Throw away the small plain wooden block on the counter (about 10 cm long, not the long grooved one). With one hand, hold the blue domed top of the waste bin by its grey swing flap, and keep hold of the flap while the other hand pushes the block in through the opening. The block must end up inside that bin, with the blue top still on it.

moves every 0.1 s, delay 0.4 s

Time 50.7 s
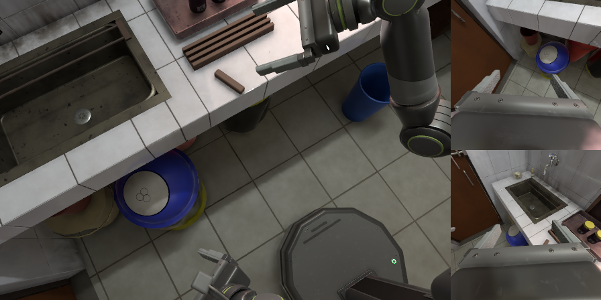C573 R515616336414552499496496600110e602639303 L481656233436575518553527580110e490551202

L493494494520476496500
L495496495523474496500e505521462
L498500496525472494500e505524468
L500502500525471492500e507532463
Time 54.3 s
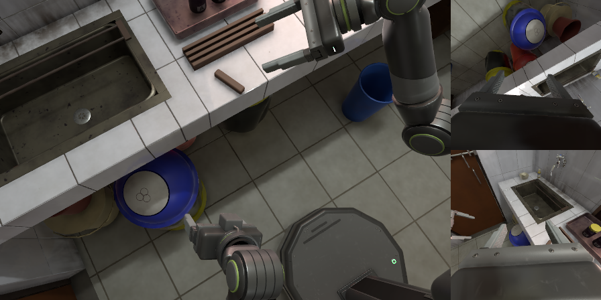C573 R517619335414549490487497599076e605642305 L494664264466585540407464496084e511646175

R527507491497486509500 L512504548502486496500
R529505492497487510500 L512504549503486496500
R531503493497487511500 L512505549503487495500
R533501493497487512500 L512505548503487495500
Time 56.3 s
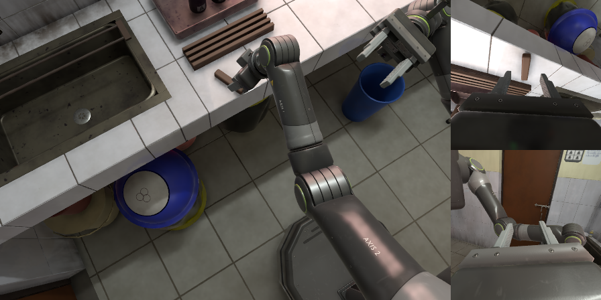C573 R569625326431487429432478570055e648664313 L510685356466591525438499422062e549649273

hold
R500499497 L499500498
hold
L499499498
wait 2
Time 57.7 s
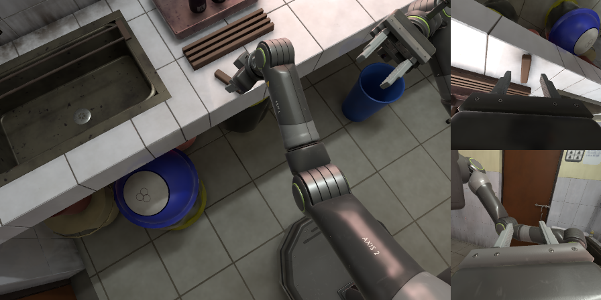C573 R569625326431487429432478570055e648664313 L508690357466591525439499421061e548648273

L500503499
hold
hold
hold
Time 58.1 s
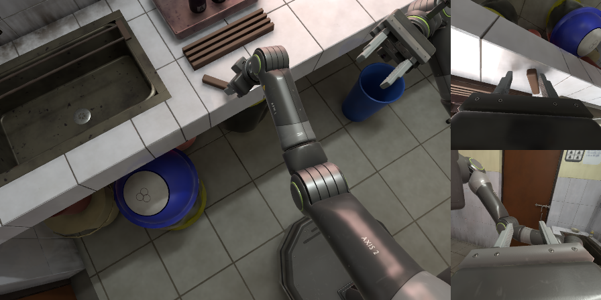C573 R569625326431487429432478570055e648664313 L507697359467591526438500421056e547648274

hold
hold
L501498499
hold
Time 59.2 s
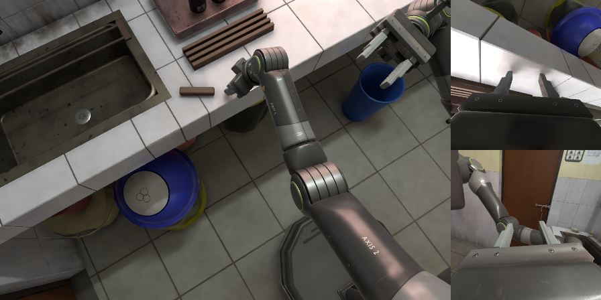C573 R569625326431487429432478570055e648664313 L507697359467591526438500421056e547647274

L496478497500496500500
L490477496501493501500
L485481495501490502500
L481489493501487502500
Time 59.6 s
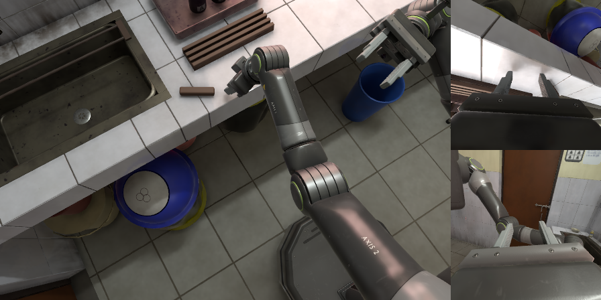C573 R569625326431487429432478570055e648664313 L507695359467590526438500421057e547647274

L478496492501484503500
L476498491501483503500
L477498492501484503500
L480499492501485502500
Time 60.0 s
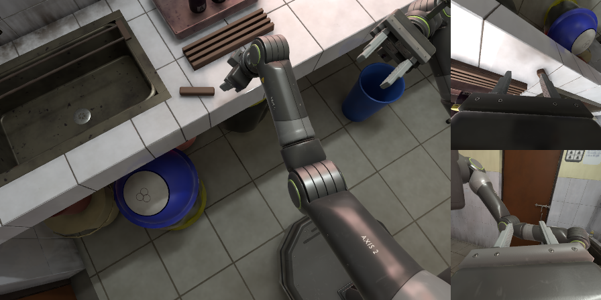C573 R569625326431487429432478570055e648664313 L503687358463590524447500415061e545646275

L484498493501488502500
L490498495501492502500
L494498496500495501500
L497499497
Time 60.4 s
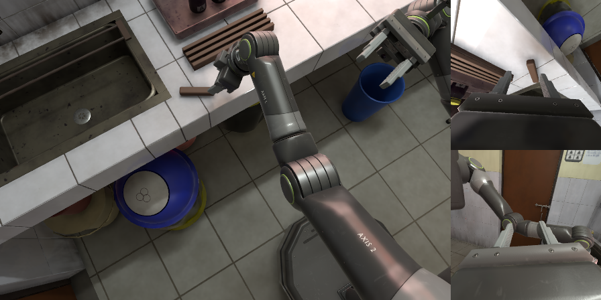C573 R569625326431487429432478570055e648664313 L493686355455588515469500405061e541642277

L499499498500499500500
hold
hold
L500504498
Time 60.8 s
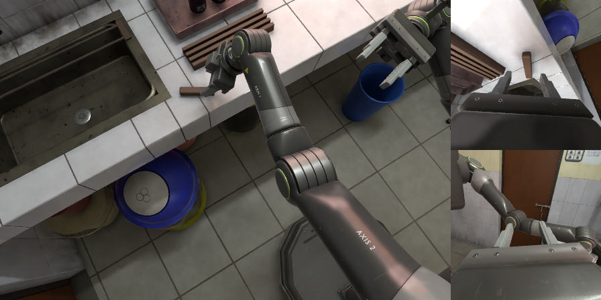C573 R569625326431487429432478570055e648664313 L487686353451587509482500402061e538638278

L499510498500501500500
L498515499
L497517499500501501500
L496516499
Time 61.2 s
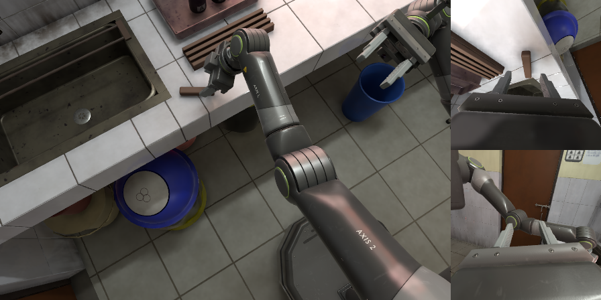C573 R569625326431487429432478570055e648664313 L487686353451587508483500401061e538638279

L497514498
L499509498
L500506498
hold
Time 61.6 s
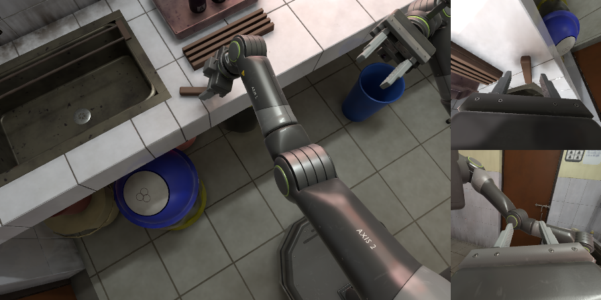C573 R569625326431487429432478570055e648664313 L486692353451587509482500402061e538637279

hold
hold
hold
hold
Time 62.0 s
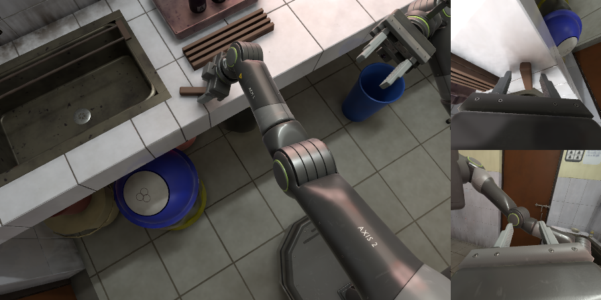C573 R569625326431487429432478570055e648664313 L484697354450586509482499402061e537634281

L501498496
hold
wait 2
L502498498501500500494
hold
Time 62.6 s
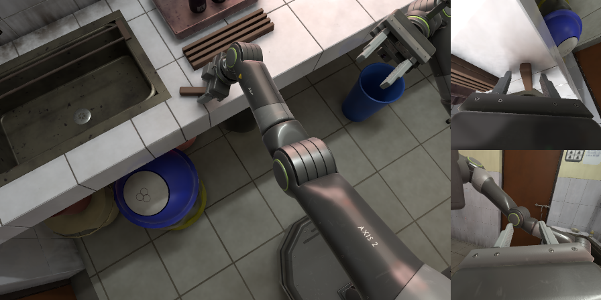C573 R569625326431487429432478570055e648664313 L484698354450586509482500402061e537634281

hold
L501498497
hold
L501499497500500500494
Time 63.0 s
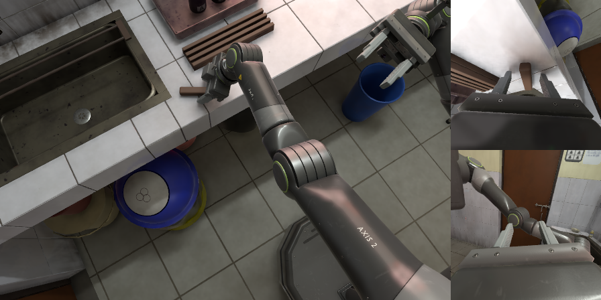C573 R569625326431487429432478570055e648664313 L484697354451586509482500402061e537635281

hold
L501498498500500500494
hold
L501498497500500500494
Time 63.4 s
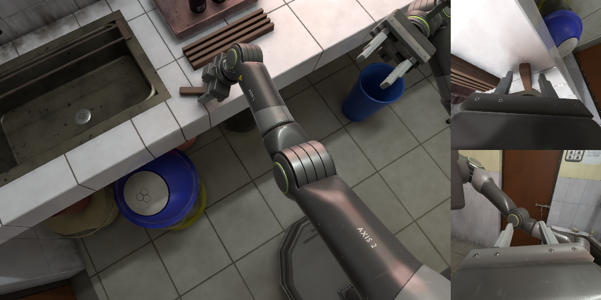C573 R569625326431487429432478570055e648664313 L485698353451586509482500402049e537635280

L501498497
L501498497500500500494
hold
L501499497500500500494
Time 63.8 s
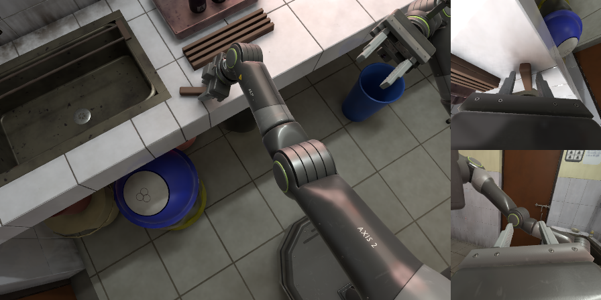C573 R569625326431487429432478570055e648664313 L484697354451586509482500402043e537635281

hold
L501498498500500500494
hold
L501498497500500500494
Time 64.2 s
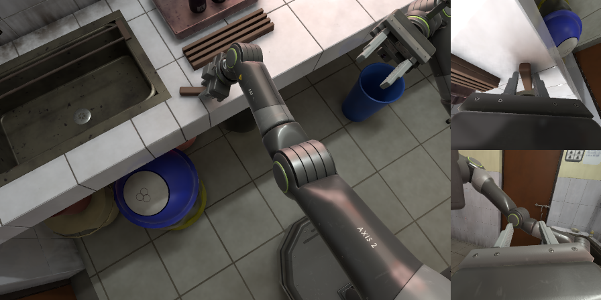C573 R569625326431487429432478570055e648664313 L484697353451587509482500402025e537635281

hold
hold
L502496497501501500500
L503490496501503501500
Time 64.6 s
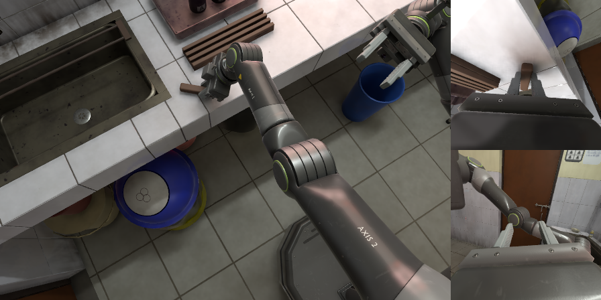C573 R569625326431487429432478570055e648664313 L484697354451587509482500402021e537634281

L505482493501506501500
L507474490501509502500
L510470487502512503500
L513470487503515503500
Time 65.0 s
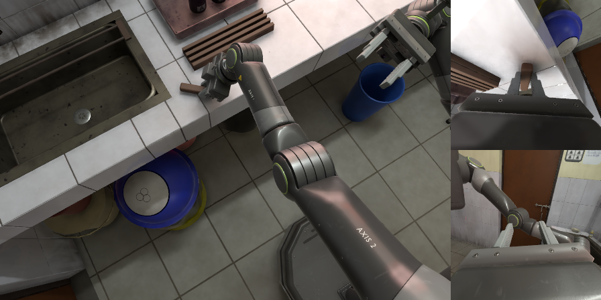C573 R569625326431487429432478570055e648664313 L485697353451586510481500402021e537635280

L514473487503517503500
L515478487503517504500
L516482487503517504500
L516483488503518503500
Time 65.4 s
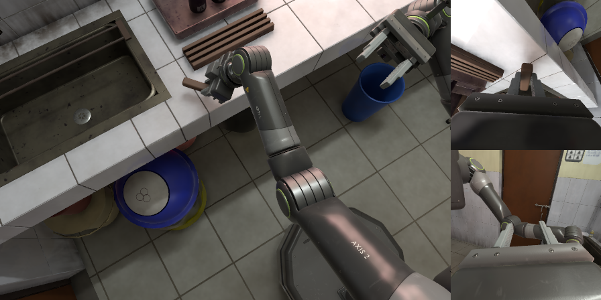C573 R569625325431487429432478570055e648664313 L488685349451585520466502406021e540648271

L516482488503518503500
L516482487503518504500
L517482487503518504500
L518482487503518503500
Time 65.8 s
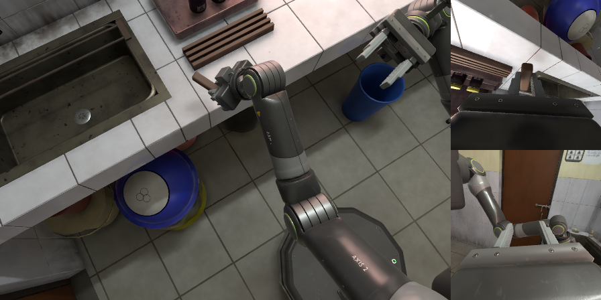C573 R569625326431487429432478570055e648664313 L495676344454581537442504418021e545658261

L517483487503518503500
L517482487503518503500
L517482487503518503500
L518483487503518503500
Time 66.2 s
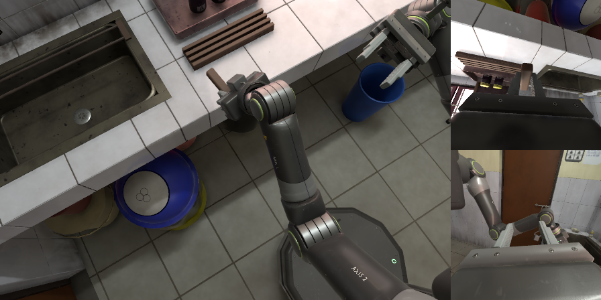C573 R569625325431487429432478570055e648664313 L502668338462576552422504438021e548664253

L518483486503518503500
L518482486503518503500
L518482486503518503500
L518482486503518503500
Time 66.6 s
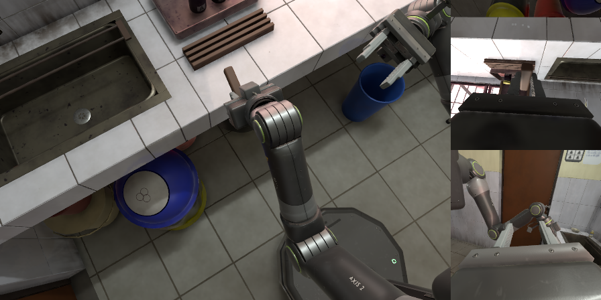C573 R569625326431487429432478570055e648664313 L509662333473572563409502458021e547667246

L518482486503518503500
L518482486504518503500
L519482485503518503500
L519482485503519503500
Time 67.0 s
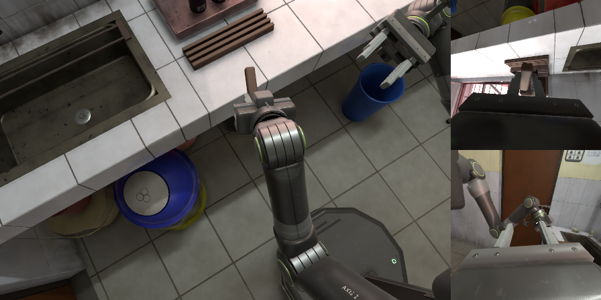C573 R569625325431487429432478570055e648664313 L517653327490568573401498488021e542668240

L519482485503519503500
L518482485503518503500
L518482485503518503500
L519482484503518503500
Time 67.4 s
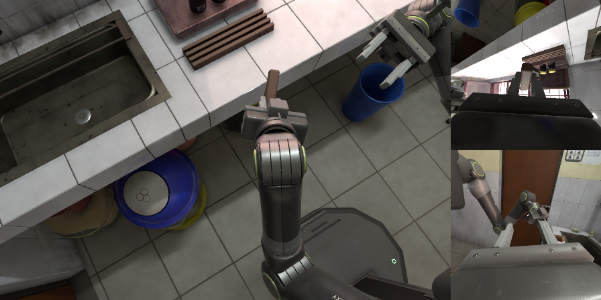C573 R569625325431487429432478570055e648664313 L525646320507564576401492515021e534667234

L519482484503518503500
L519482484503518502500
L517483485503517502500
L515485486503515503500
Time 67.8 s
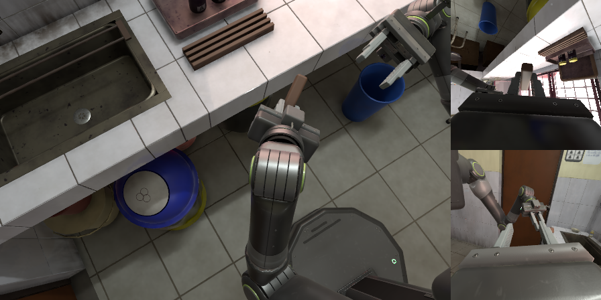C573 R569625325431487429432478570055e648664313 L533638314525561575410486541021e524663229

L513488489503512502500
L509492493502508501500
L505495496501505501500
L503497498500502500500
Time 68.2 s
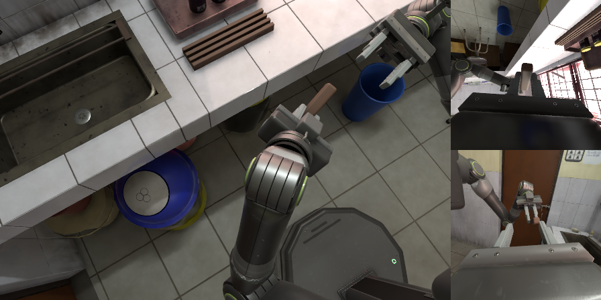C573 R569625325431487429432478570055e648664313 L540631307541560569424480562021e515658227

hold
hold
hold
hold
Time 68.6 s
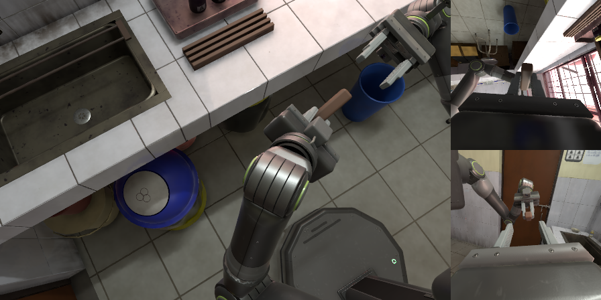C573 R569625325431487429432478570055e648664313 L543628304547559566432477570021e512655226

L501500501
L501500502
L501500501
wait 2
R495498495500500500495
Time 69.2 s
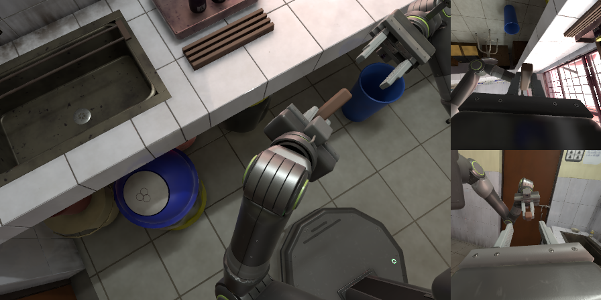C573 R569625325431487429432478570055e648664313 L544628305548559565432478570021e512655227

R488498491
R481497485
R476496481501500500500
R477495479
R482496480
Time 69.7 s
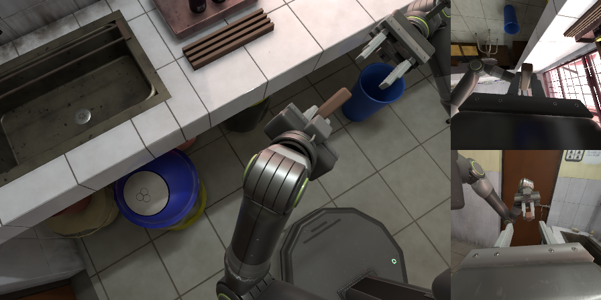C573 R568625325431487429432478570055e647664312 L544628305548559565432478570021e512655227

R487497484
R491497488
R494498492
R497499495
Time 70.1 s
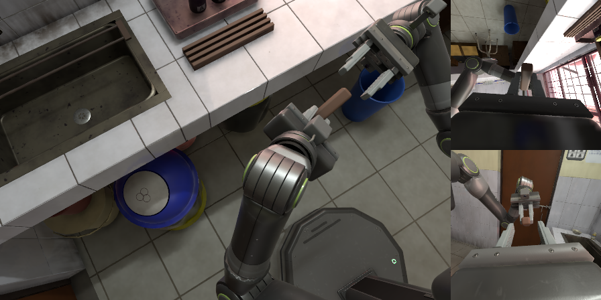C573 R558624318431488428432478569050e637664306 L543629305548559565432478570021e512655227

R500499497
hold
hold
R501499500500500501494
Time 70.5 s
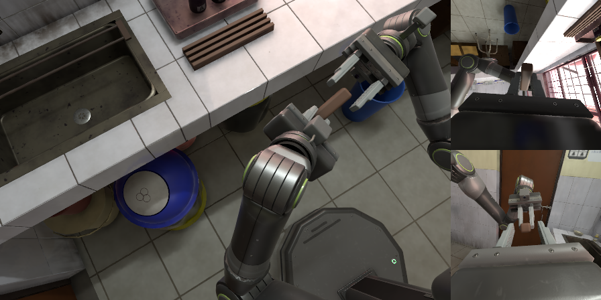C573 R552623312431488428432478570050e631663301 L543628305548559565432478570021e512655227

hold
hold
R502499499
R502499499500500500494
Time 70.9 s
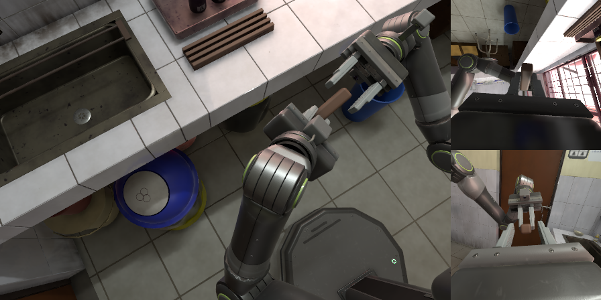C573 R552623311431488428432478570050e631663300 L543628305548559565432478570021e512655227

hold
R502500499500500500494
hold
R502499500500500500494
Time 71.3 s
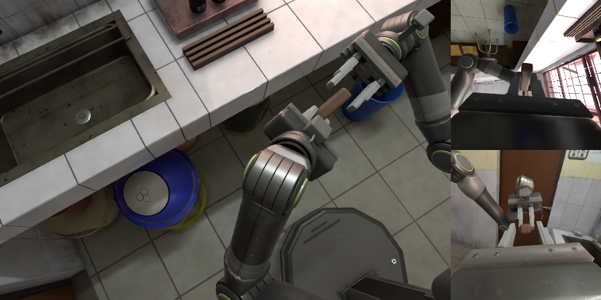C573 R552623311431487428432477570038e631663300 L543628305548559565432478570021e512655227

hold
R501499500500500500494
hold
R501499499500501500494
